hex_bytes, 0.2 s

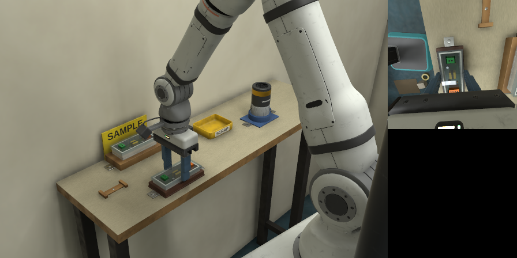R -49 620 876, 0 100 0, -70 0 71, 54. Base. Camera 654, 0 50 87, 100 1 0

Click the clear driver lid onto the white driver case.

8037F57F1800800800979800800800
